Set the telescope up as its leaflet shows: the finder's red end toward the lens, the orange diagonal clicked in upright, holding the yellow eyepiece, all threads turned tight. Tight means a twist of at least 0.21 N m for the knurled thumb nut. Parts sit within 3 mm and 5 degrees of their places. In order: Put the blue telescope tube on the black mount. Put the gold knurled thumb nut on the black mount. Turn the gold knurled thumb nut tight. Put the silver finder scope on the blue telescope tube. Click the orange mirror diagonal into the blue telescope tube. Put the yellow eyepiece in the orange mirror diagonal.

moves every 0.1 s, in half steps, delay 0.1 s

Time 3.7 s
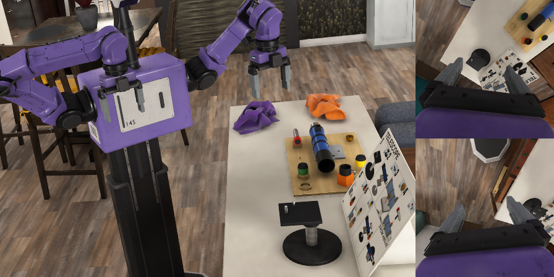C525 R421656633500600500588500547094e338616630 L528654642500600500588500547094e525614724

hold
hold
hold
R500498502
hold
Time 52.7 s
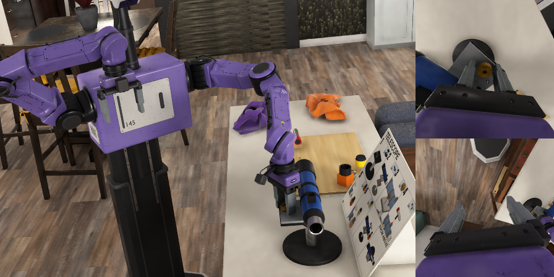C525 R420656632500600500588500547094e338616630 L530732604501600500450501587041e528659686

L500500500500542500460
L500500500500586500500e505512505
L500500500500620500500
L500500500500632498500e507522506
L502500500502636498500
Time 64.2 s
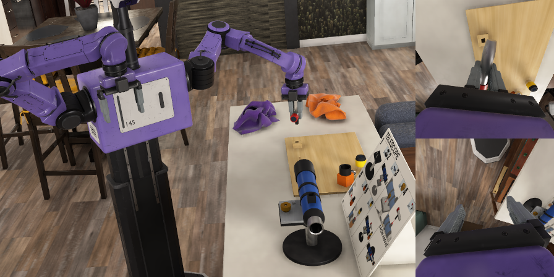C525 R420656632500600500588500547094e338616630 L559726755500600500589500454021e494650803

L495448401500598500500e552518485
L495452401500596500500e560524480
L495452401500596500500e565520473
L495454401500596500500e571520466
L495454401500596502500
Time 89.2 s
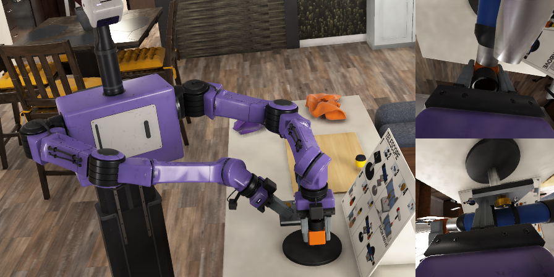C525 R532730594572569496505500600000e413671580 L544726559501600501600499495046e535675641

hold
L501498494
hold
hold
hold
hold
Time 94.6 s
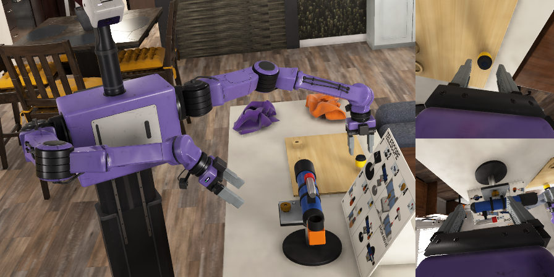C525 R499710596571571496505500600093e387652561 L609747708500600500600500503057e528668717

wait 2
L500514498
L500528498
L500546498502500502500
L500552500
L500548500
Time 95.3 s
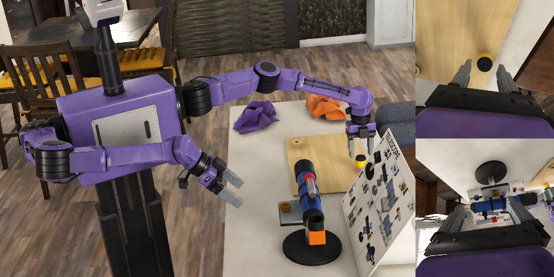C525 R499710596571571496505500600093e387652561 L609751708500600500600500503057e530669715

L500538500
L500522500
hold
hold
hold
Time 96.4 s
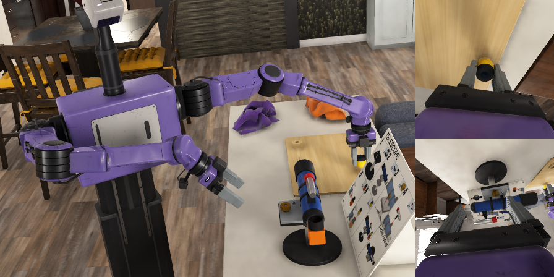C525 R499710596571571496505500600093e387652561 L609758708500600500600500503037e532670712

hold
L500476500
L498446498
L491406484
L483376466
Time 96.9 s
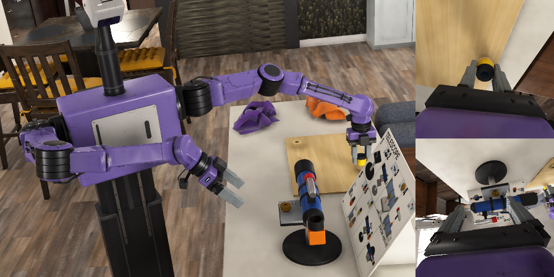C525 R499710596570571496505500600093e387652561 L609755708499600500600501503036e531670713

L468366432
L456372402
L445388377500500500500
L440402364
L435412357
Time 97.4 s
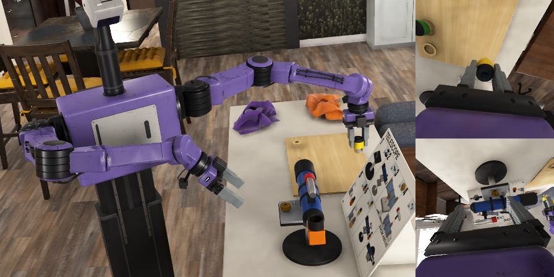C525 R499710596571571496505500600093e387652561 L603731694500600500600500504036e525664722

L432418352
L431422348
L429426347
L430430345
L428432345
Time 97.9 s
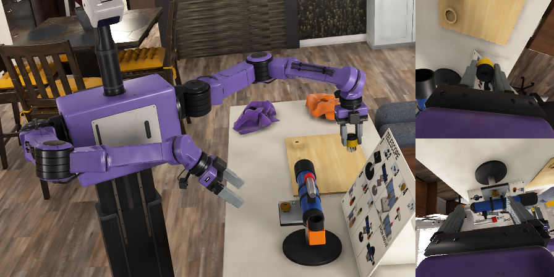C525 R499710596571571496505500600093e387652561 L590714664500600500600500504036e527660719

L428434343
L428436345
L430438345
L430438345
L430440343
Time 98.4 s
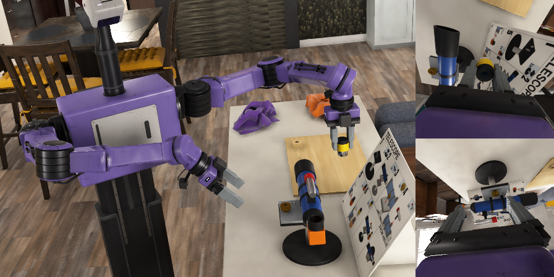C525 R499710596571571496505500600093e387652561 L576701632500600500600500504036e536661704

L428442343
L428446341
L427452341
L427460341
L425468338
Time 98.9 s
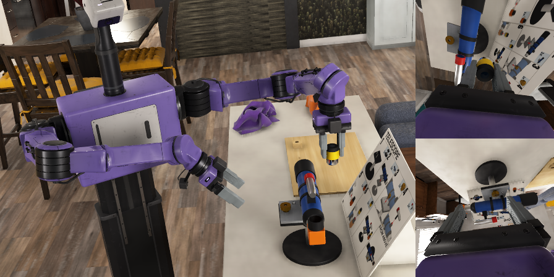C525 R499710596571571496505500600093e387652561 L561689597499600500600501503036e543662670

L425486338
L428506343
L438544363
L450574393
L469584434
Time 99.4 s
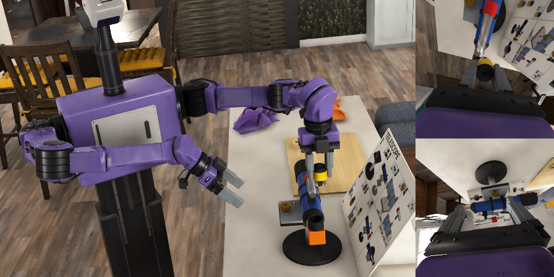C525 R499710596571571496505500600093e387652561 L549688568499600501600501503036e538660646

L487574466
L498550489
L500528498
hold
hold
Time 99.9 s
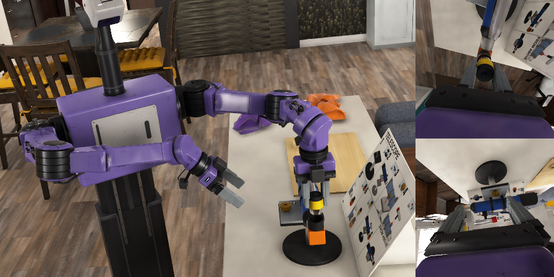C525 R499710596571571496505500600093e387652561 L545701559500600500600500503036e535665640

hold
hold
hold
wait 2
L498504500
L498510500
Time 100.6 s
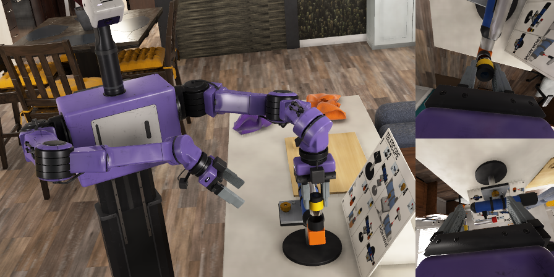C525 R499710596571571496505500600093e387652561 L545701559500600500600500504036e535665640

L498514498e498514500
L498514498
L498514498
L498514500
L498514500
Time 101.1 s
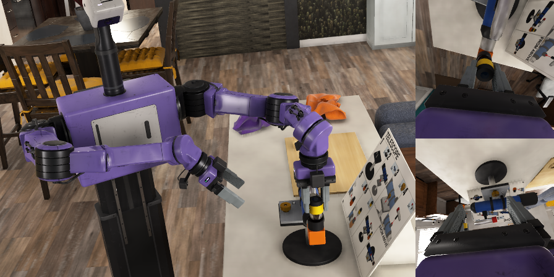C525 R499710596571571496505500600093e387652561 L545704559500600500600500504036e535667640

L500514500
L500514500
L500514500
L502516500
R500500500 L502516500
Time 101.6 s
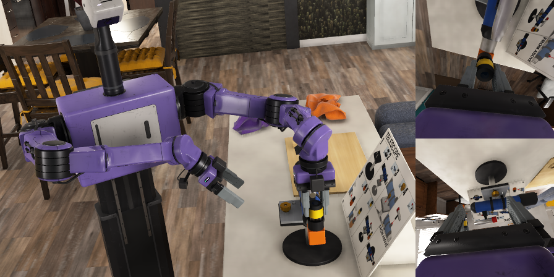C525 R499710596571571496505500600093e387652561 L544707559499600500600501503036e535669640

L500514500
L500514500
hold
hold
hold
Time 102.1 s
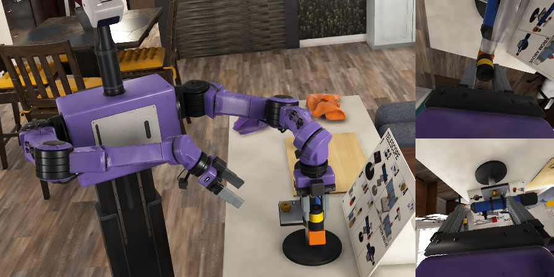C525 R499710596571571496505500600093e387652561 L544710558500600500600500504036e535670641

L502502500500500500516
hold
hold
hold
L498494502
L498478502
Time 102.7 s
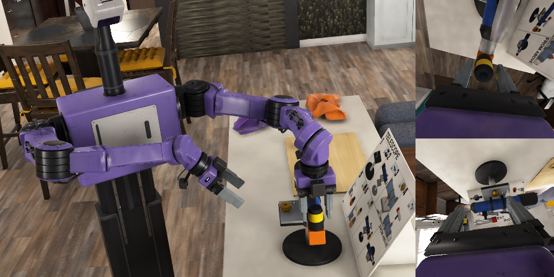C525 R499710596571571496505500600093e387652561 L545710559500600500600500504052e535670641

L497456503
L494428511e502474500
L484412525500500500540
L466420554500500500540
L449438583502500500527
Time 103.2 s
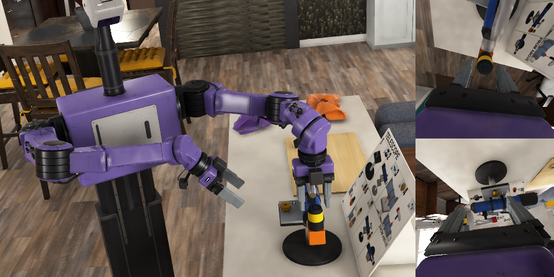C525 R499710596571571496505500600093e387652561 L543699561500600500600500504083e536664643

L439460601502500500500
L438472603e528488586
L447482585
L460490561
L476494536
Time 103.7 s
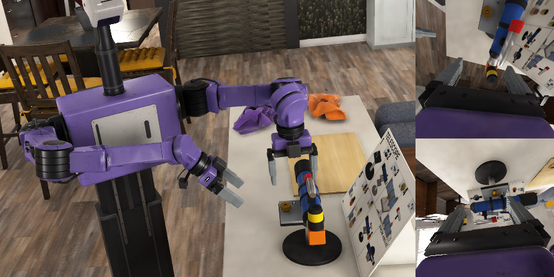C525 R499710596571571496505500600093e387651561 L533691577500600499600500504094e541661657

hold
hold
hold
hold
hold
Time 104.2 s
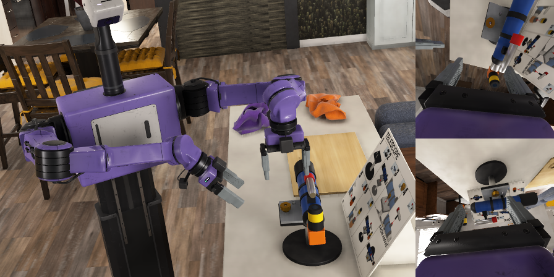C525 R499710596571571496505500600093e387651561 L530690582500600500600500504094e542661661

hold
hold
hold
hold
hold
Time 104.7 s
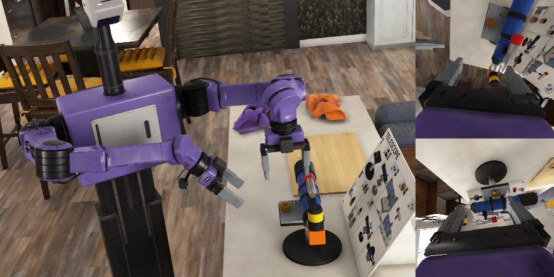C525 R499710596571571496505500600093e387651561 L530690582500600500600500504094e542661661

done
